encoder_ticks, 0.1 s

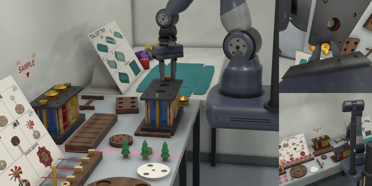R joints 14 18 121 0 40 -142, 335 -68 148, 1 0 -100, 80 60 1, 35. Torso joints 536. Base. Camera 36 1616 620, 23 -93 -30, -97 -23 -3
2209,2257,3426,2053,2506,438,35,536,0,0,2048

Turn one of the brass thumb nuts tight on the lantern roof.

2208,2257,3424,2053,2510,191,35,536,0,0,2048
